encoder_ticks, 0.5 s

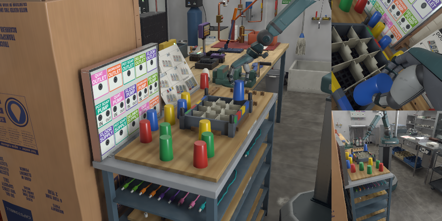R joints 50 16 120 7 0, 401 -386 187, 0 0 -100, 64 -77 0, 39, tips 15 19 124, 24 74 125, 6 74 125. Torso joints 704. Base. Camera 1746 520 689, -63 -68 -37, -72 70 -5
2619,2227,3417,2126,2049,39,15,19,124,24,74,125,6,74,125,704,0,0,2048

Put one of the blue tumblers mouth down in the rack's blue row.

2619,2327,3435,2008,2050,25,16,30,123,23,67,124,7,69,124,704,0,0,2048
